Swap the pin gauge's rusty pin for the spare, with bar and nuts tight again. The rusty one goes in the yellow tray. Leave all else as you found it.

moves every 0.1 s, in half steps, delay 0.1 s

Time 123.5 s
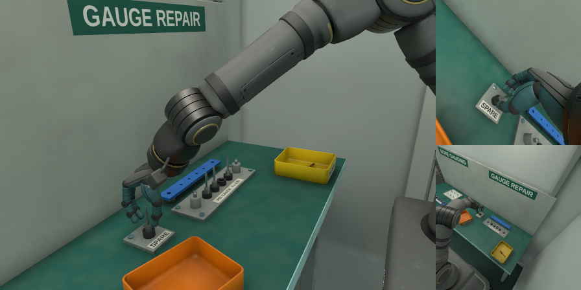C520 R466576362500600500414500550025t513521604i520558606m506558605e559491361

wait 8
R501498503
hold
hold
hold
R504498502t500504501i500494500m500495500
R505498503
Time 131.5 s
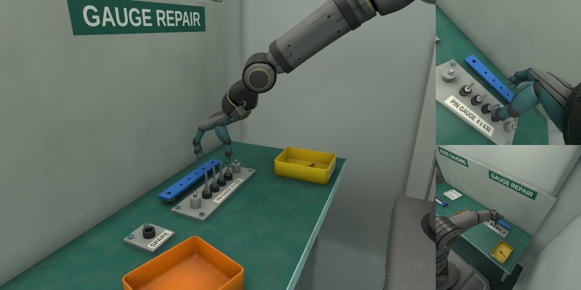C520 R494566411500600500414500550058t513504605i520574605m506575606e582482373

R429536524
R454552514
R478554507
R494542503
hold
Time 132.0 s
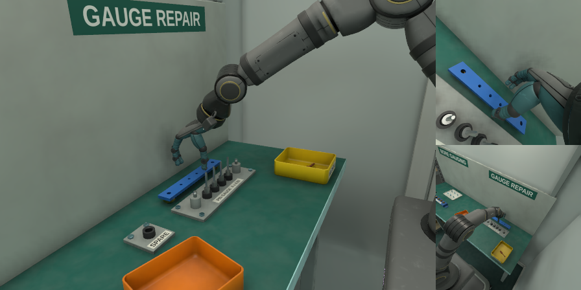C520 R482574415501600500414501550058t513504605i520574605m506575606e571490380

hold
hold
hold
R500500500
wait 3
R500506500t500501500i500496500m500497500
R500514500t500504500i500494500m500495500
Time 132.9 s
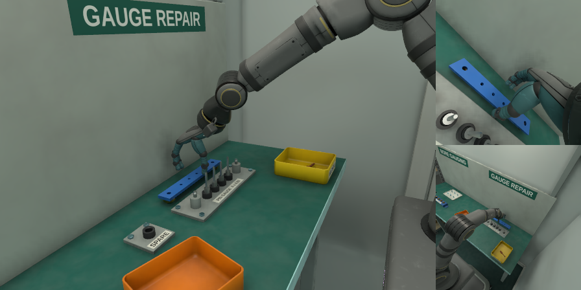C520 R482576415500600500414500550058t513504605i520574605m506575606e570491380

R500520500
R500522500t500504500i500495500m500495500
R499520502t500504500i500495500m500495500
R499516502i500495500m500494500
Rt500504500i500495500m500494500
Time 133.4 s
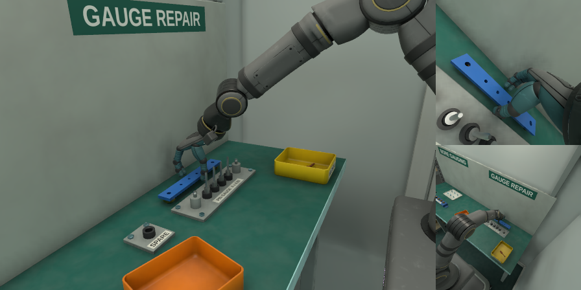C520 R482581415500600500414500550045t513509605i520566605m506567606e568492380

Rt500504500i500495500m500494500
Rt500504500i500495500m500494500
Rt500504500i500495500m500494500
Rt500505500i500496500m500494500
Rt500505500i500495500m500494500
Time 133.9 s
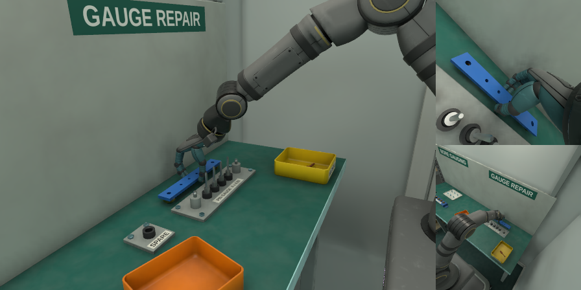C520 R482581415500600500414500550033t513514605i520559605m506559606e567492380

Rt500500499i500495500m500499499
Rt500503499i500499500m500498499
Rt500508499m500496499
Rt501513498i499498499m500495498
Rt501514498i499496499m499494498
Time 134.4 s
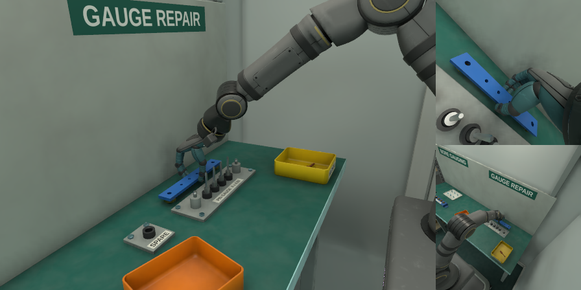C520 R482581415500600500414500550029t513515604i520557605m506556606e567492380

R500496500t501512498i499495499
R500478500t501512498i500494499m499492498
R500456500
R502436501t500512498
R506428497
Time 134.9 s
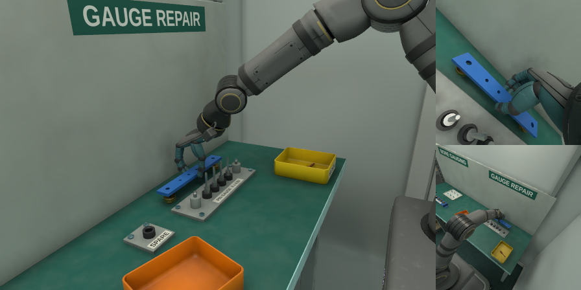C520 R482577415500600500414500550027t513516605i520556606m505556606e569491380

R528430485
R551438472
R570458462
R573482459
R559506470
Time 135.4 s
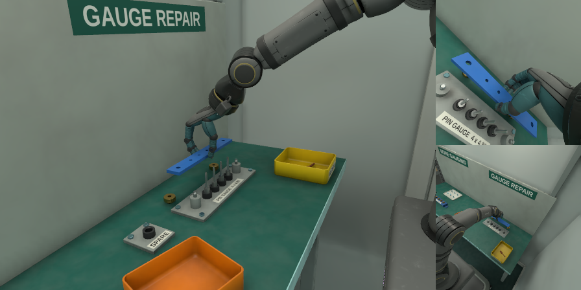C520 R490564410500600501414500550027t513516605i520556606m505556606e579484374

R537518481
R517518493498500499500
hold
hold
R500500500
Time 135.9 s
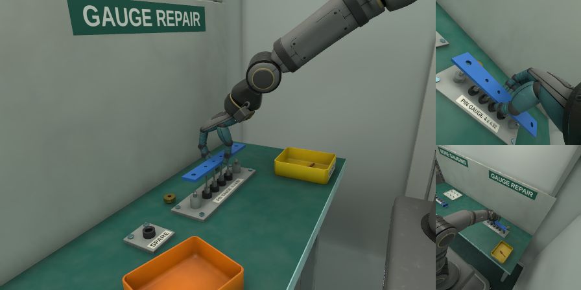C520 R497567406500600500414500550027t513516605i520556606m505556606e583480369

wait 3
R499500502
R499502502
R500506500500498500500
R500508500
R500510500
R499510502
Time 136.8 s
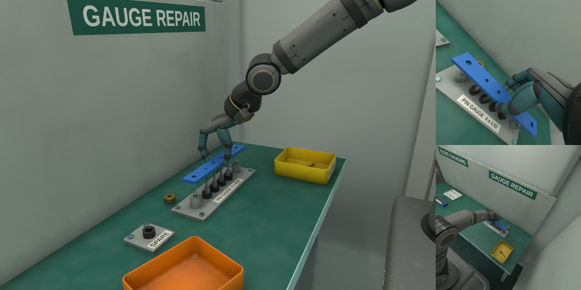C520 R497568406500600500413500550027t513516605i520556606m505556606e583481369

hold
R502504501
hold
hold
hold
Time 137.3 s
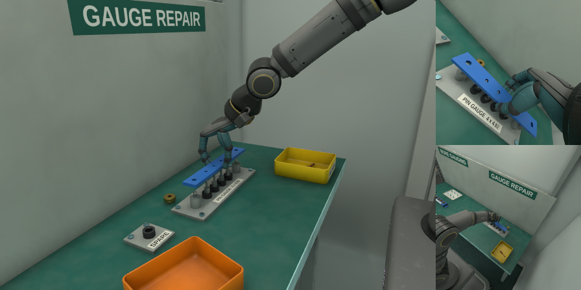C520 R497569406500600500413500549027t513516605i520556606m505556606e582481370

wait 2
R499500502502500501500
R499504502
R500512500
R500520500
R500526500
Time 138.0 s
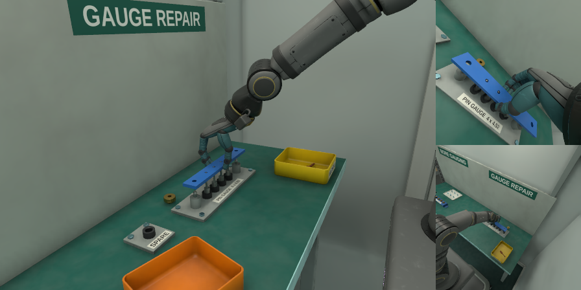C520 R497570406500600501413500549027t513516605i520556606m505556606e582481370

R500528500
R499526502
R499524502
hold
R500506500
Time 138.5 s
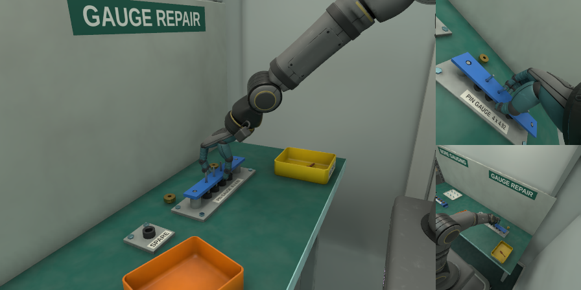C520 R497576406500600501413499550027t513516605i520556606m505556606e578482370

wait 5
Rt500506499i499497499m500497499
Rt499500500i500499500m500499500
Rt500499500i500501500m500501500
Rt500499500i500502500m500502500
Rt500499500i500503500m500503500
Rt500498500i500503500m500503500
Rt500493500i500510500m500511500
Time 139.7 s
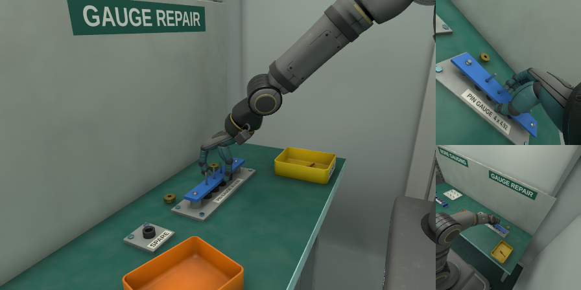C520 R497577406500600501413499549031t513514605i520558606m505557606e578483370

Rt500492500i500512500m500512499
Rt500495500
Rt500499500
hold
hold
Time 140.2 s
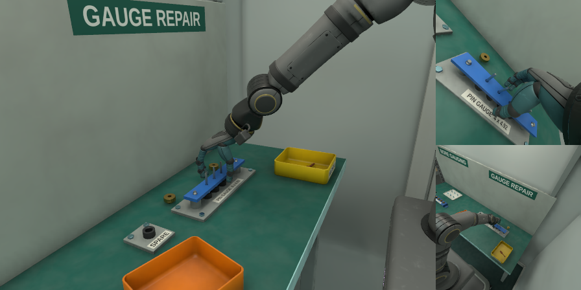C520 R497577406500600501413499549051t513507605i520571606m505571605e578483370

R502488501
R502464501
R500446513500488500500
R497436532500468500500
R494444555498444499500
R491462574498422499500
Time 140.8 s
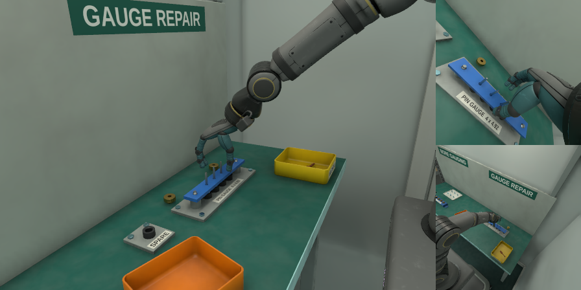C520 R497571407500600501411500546051t513507605i520571606m505571605e583482373

R490484589497408501500
R489506598499402502500
R492526597499404502500
R494548585499412502500
R495562565499432502500
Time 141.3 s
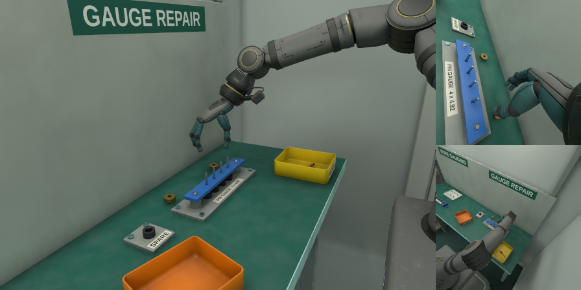C520 R495566426501600500402501479051t513508605i520571606m505571605e589504403

R498564538500460500500
R501550516
R501528503
hold
R500502500
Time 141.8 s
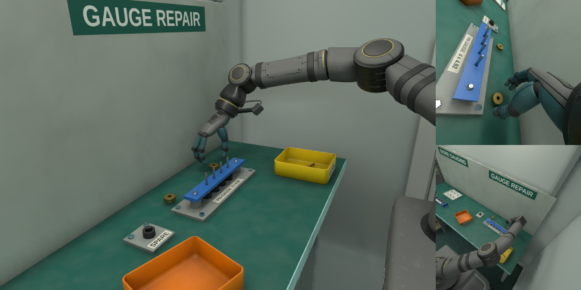C520 R494578434500600500413500451051t513508605i520571606m505571605e582520410

hold
hold
hold
R500498500500498500500
hold
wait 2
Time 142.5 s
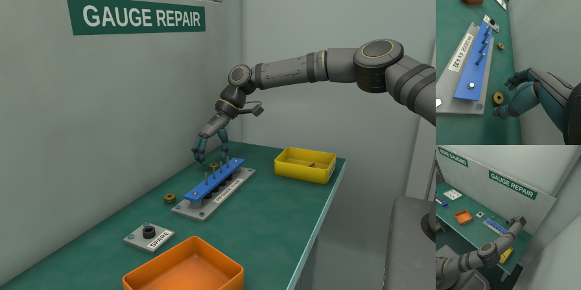C520 R494578434500600500413500450051t513508605i520571606m505571605e582521410

hold
R500506500t500502500i500499500m500498500
R501514498t500507500i500493500m500493500
R501522498t500512500i500489500m500488500
R503522499t500511500i500488500m500488500
R502520501t500511500i500494500
R500516500t500504500i500494500m500495500
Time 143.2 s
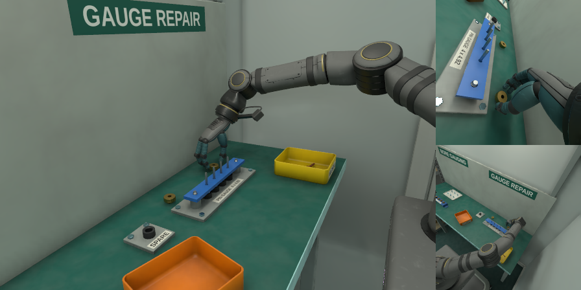C520 R494581434500600500413500450031t513517605i520561606m505560605e582522410

Rt500504500i500496500m500497500
Rt501510497i499493498m500495498
Rt502523491i498488496m500489495
Rt503526489i498487495m500488494
Rt502523491i498488496m500489496
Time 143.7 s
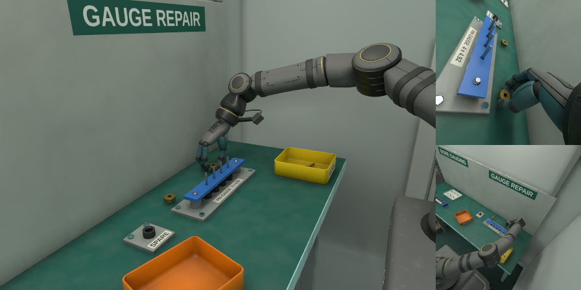C520 R494583434500600500413500450018t513524604i520555605m505555604e582523410

Rt502523491i498486495m499488495
Ri498487496m499488496
R502494501t501519493i498488496m499490496
R502474501t501517494i499490497m500492497
R503448499500496500500t501514496i499492498m500493498
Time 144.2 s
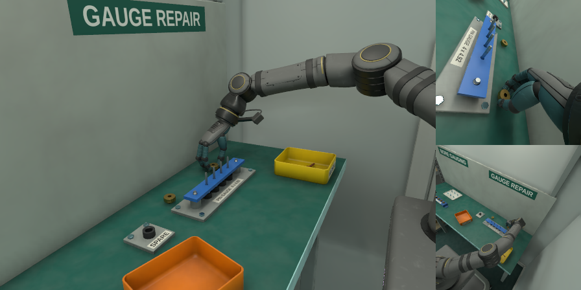C520 R495583434500600500413500450018t513524604i520555605m505554605e582522410

R514426491500474500500t500512497i499493498m500494498
R526418484500448500500t500510497m500495498
R539440477500422500500t500509498i499495499m500496498
R548468473500404500500t500508498
R552488470498396499500t501512497i499493499m500494498
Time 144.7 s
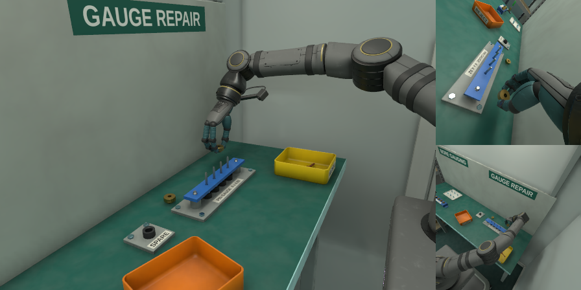C520 R499569431500600501434500425019t513523604i520555605m505554605e580520409

R552496470498396499500t501515496i499492498
R542510475498414499500m500493498
R533522481498438499500t501513497
R519528490498464499500t501511497i499494498m500494498
R507524495t501508498i499495499m500496499
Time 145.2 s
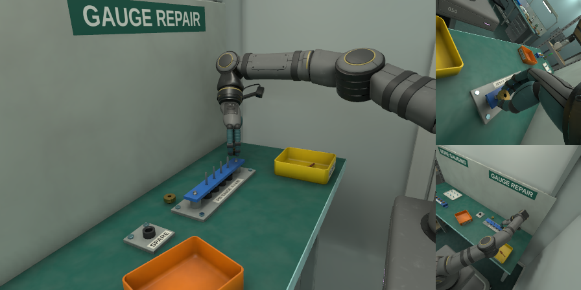C520 R509570426500600500492500400018t512523604i521554605m505554605e571524407

R501516498t501506498i499496499m501497499
Rt500505499i499497499m501498499
Rt500504499i499498499
Rt500506499i499497499
Rt501510498i499495499m500496499
Rt501515496i499493498m499494498
Rt502517495i499492498m499493497
Rt502516496
Rt502514496i499493498m500494498
Rt501513496
Rt501512497i499494499m500495499
R502500501500508500500t501511498i499495499
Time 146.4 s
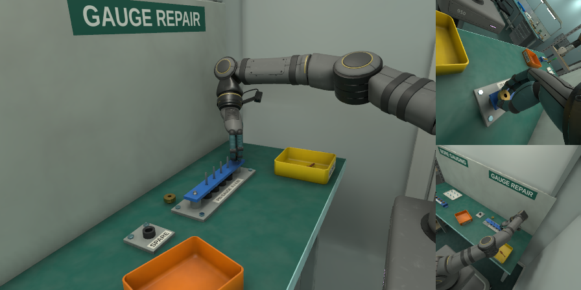C520 R509573426500600499496499400018t512523604i520554605m505554605e570526407

R502500501503544499500t501510498m500496499e559482522
R500500500503588499500t501509498i499496499
R500500500500618500500t501507499i499497499m500497499
R500500500499630502500t502505499m500498499
R502500501499634502500t502504499i499498499
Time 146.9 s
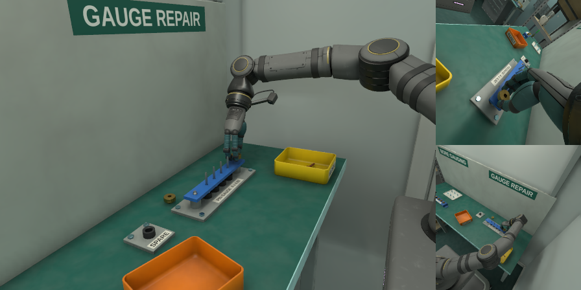C520 R509573426501600501448501414019t512522605i520555605m505554605e584520410

R502500501499634502500t501504499m500499499
R502502501499634502500t501503499
R501502498499634502500t501507498i499497499m500497499
R501504498500628500500t502511497i499495499m500495499
R503504499500620500500t503518495i499492498m500492497
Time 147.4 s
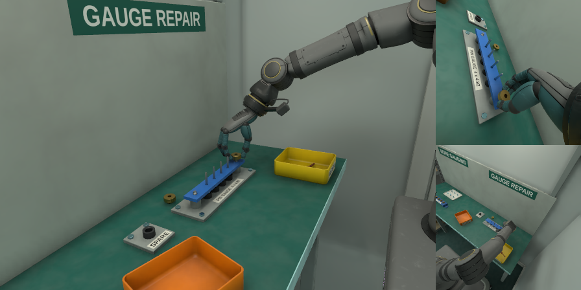C520 R509573425501600500401501487020t512522604i520555605m505555605e600498400

R502502501502608501500t504525491i499488496m500488495
R502500501501598503500e422448382
R500498500501590503500t504522492
R500498500499592502500t504520493i498489497m499489496e437486418
R500498500502600501500t504518494i497490497m499490497
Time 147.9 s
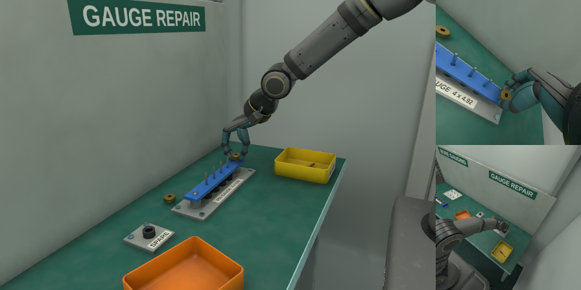C520 R509574425501600499427501568017t512524604i521554605m505554605e584482375

R500498500503608499500t504516495i498491498m500491497
R499498502504618500500t503513497i498492498m500493498
R499498502503626499500t502510497i498493498m500494498
R499498502503632499500t501509498i498494498m500495498
R500500500503634499500t501507499i499496499m500497499
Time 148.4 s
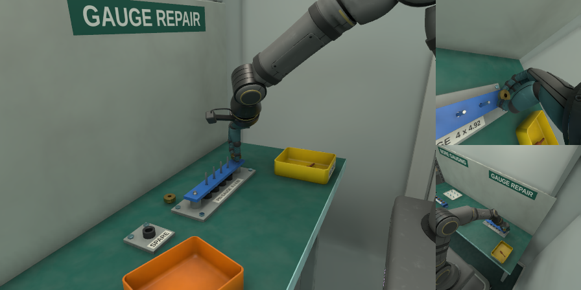C520 R509573426500600499503501600019t513523604i520554605m505554605e570484365

R500500500501634498500t501506499i500497499
R501500498501622498500t501508498
R499500497501582498500t501507498
R501500498501540498500t501506499m500498500
R500500500t501508498i499496499m500496499
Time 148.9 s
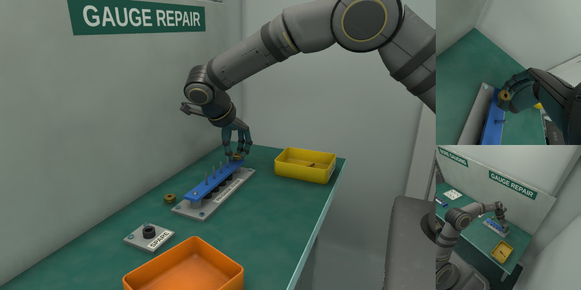C520 R509573426500600500576500565019t513522604i521555605m505554605e554498369

Rt502512497i498494499m500494498
hold
Rt501508498i499496499m500496498
Rt500502500i500499500m500499500
R500500500499488502500t500499500i501501499m500501500e512490504
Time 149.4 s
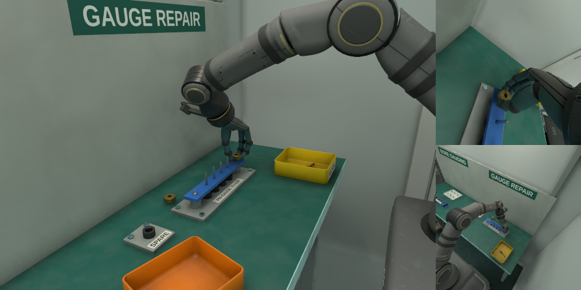C520 R509573425501600500579499561019t513523604i520555606m505554605e553499369

R502500501499450502500t500498500i501501500m500502500
R501498503499408502500t500498500i500502500m500502500
R500498500500380500500t500497500i500503500m500503500
R500498500500370500500t500496500i500504500m500504500
R501500498500368500500m500503500
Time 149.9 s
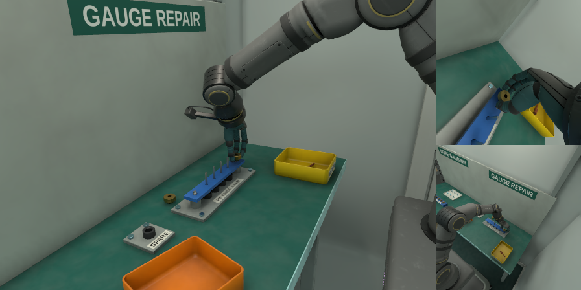C520 R509573426500600500536500593026t513519605i521558605m505557605e561491367

R501500498500370500500t500499500m500503500
R501500498500378500500i499501500
R500500500499388502500
R499500502499398502500
R500498504499410502500
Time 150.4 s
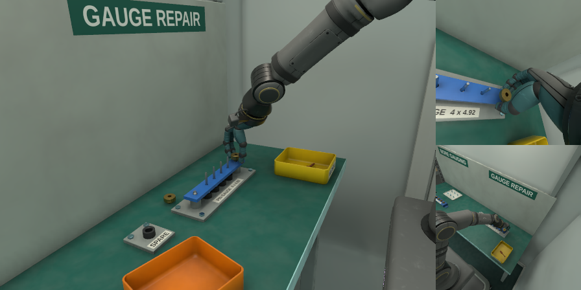C520 R509574425501600499446501584031t513518605i520561605m505561605e576482366

R500498504499416502500
R498498504499416502500e572526596
R496498503499406502500
R495494502498394504500
R496492503495382504500
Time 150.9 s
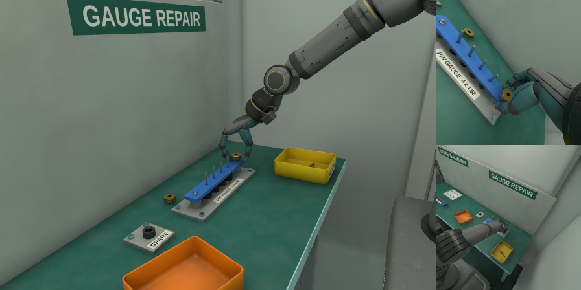C520 R509575425503600501405502531031t513518605i520561605m505561605e591485383

R499490506495374504500
R499492506496370503500
R500498504497370501500
R501500503497368501500
R502502501497368501500
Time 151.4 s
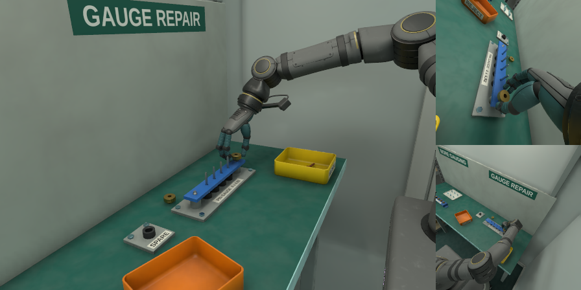C520 R509573426500600501420501440031t513518605i520561605m505561605e598509407

R500502500498368499500
R499502497500376500500
R500500496499414497500
R502498496499456497500
hold
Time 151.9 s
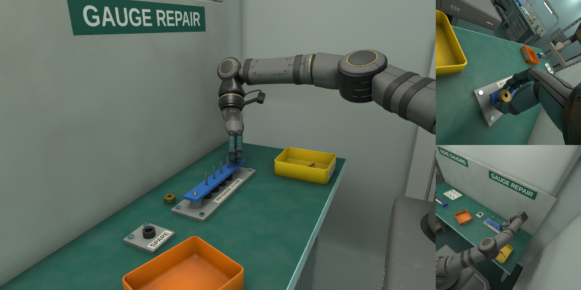C520 R509573425500600500493500400031t513518605i520561605m505561605e573525408

hold
hold
Rt500503500i500497500m500497500
R499498502502502501500t500506500i500495500m500495500
Ri500495500m500495500
R499498502500510500500t500505499i500497499m500497499
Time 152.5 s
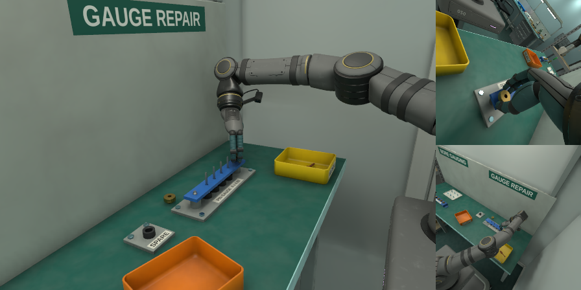C520 R509573425500600500496500400026t513520605i520559605m505559605e571526407

R498498499500546500500t501518494i499492497m500492496
R498498499500588500500t503531487i498486495m500486494
R501496498499618502500t504537480i498482493m499483492e632438524
R501496498499630502500t505538478i497480492m499483491
R499496497499632502500t505537480m500482492
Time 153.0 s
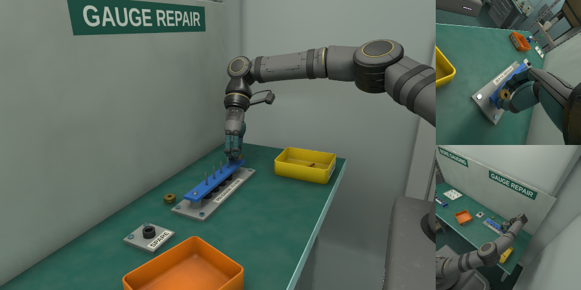C520 R509573426501600501455501411017t513525604i520555604m505554604e584519410

R499496497499632502500t504533483i497481493m501485493
R497498496499632502500t503529487i498485495m501487495
R499498497500630500500t502524491i498489497m499490497
R499500497500626500500t503517494i498493498m500494498
R498502499500620500500t503511497i499495499m500496499
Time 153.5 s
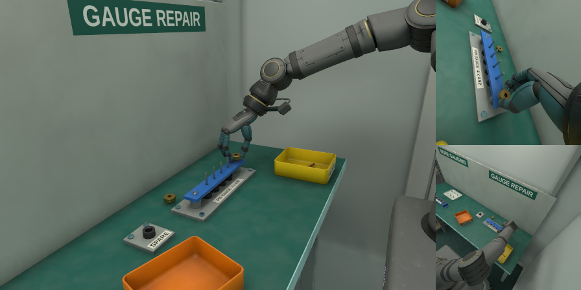C520 R509573426501600500402501480017t512525604i521554605m505554604e600498400

R500500500502610501500t504508498i499497499m500497499e419426370
R500498500502598501500t504505499i499498500m500498500
R498498499502590501500i499497499m500497499e427474401
R498496499500594500500t503510497i499493498m500495498
R497498501503604499500t503517495i498489497m500491497
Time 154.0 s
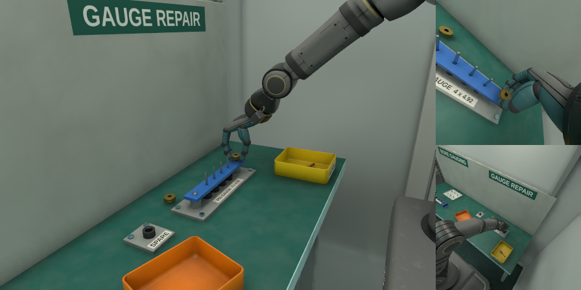C520 R509574425501600499420501560019t513524604i520556605m505556605e584482374

R496496503503614499500t504524491i498485496m500487495
R496496503505622498500t504526489i497484495m500486494
R498496504504628497500t504525490i497485495m500488495
R499498502504630497500t503522492i498489497m500491497
R499498502502632496500t502518494i498492497m500494498
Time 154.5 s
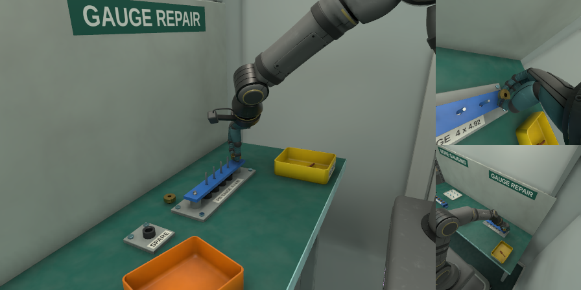C520 R509573425499600499500501600017t514524604i520555605m505554604e570485366

R499498502502632496500t502513496i499494498m500497499
R500498500502612496500t502510497i499496498m500498499
R498498499501570498500t502507498i499498499m500499499
Rt502506499m500499500
Rt502510497i499496499m500497499
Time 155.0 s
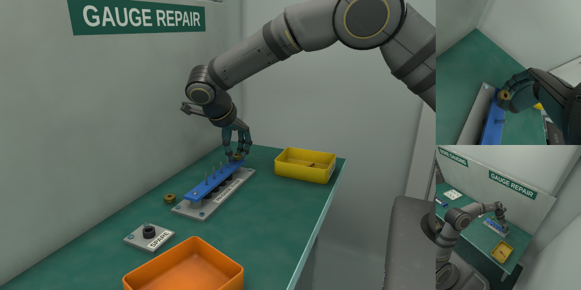C520 R509573425499600500574501567019t513523604i520555605m505555605e554498370

R500498500t503517495i499492498m500493498
Rt503524491i498488497m500490496
Rt502513496i499493498m500494498
Rt500501500i499500500m499500500
R501498503500478500500t500498500i500501500m500502500
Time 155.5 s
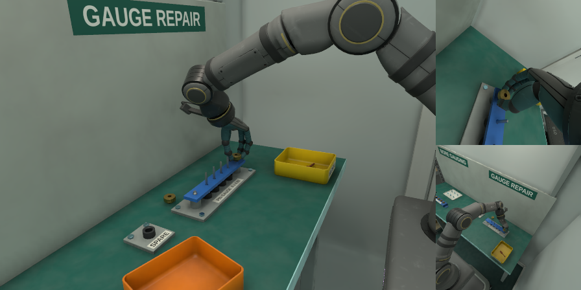C520 R509573425500600500579500561018t513524604i520555605m505555605e553499370

R501498503500436500500t500498500i500502500m500502500
R502498501500398500500t500498500i500503500m501503500
R501498498500376500500t500498500i500503500m500503500
R501498498500370500500t500497500
R500500500500368500500m500502500
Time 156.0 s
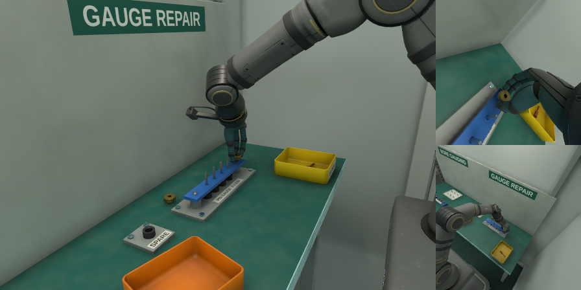C520 R509573426500600500530500595026t513520604i520559605m505559605e562490366

R500500500500372500500t500498500
R501500498500380500500t499499500i500501500
R501500498500390500500
R500500500499400502500
R500498504499410502500
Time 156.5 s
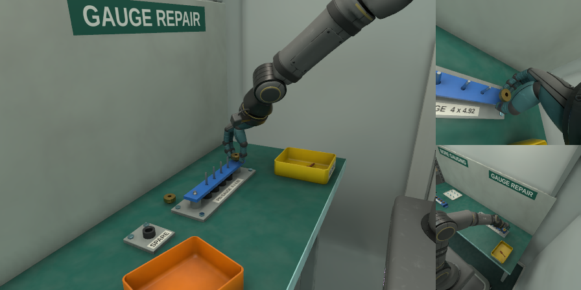C520 R509574425501600500449501586029t513518604i520560605m505560605e577482367

R499498506499416502500
R498498504499410502500e580536607
R496496503498400504500
R495492502495388504500
R495488504495378504500
